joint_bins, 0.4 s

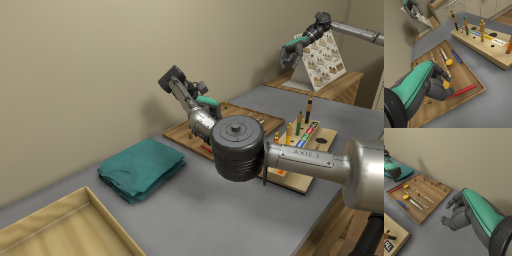R joints 113 63 -85 64 129 -76 -8, 609 -343 192, -20 54 -82, 94 34 0, 13, tips 15 27 124, 16 67 125, 6 43 74, -10 40 66, -21 39 60. L joints 102 28 -76 52 118 -92 -61, 609 124 91, -18 0 -98, 3 100 -1, 9, tips 15 -30 124, 16 -64 126, 6 -44 74, -10 -40 66, -21 -39 60. Torso joints 153. Base. Camera 121 638 489, 66 -58 -48, -68 -73 -7

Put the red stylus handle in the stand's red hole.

128 128 128 128 128 128 128 34 128 128 128 128 128 128 128 128 128 128 128 128 128 128 128 123 94 125 60 127 102 100 24 128 128 128 128 128 128 128 128 128 128 128 128 128 128 128 128 128 128 128
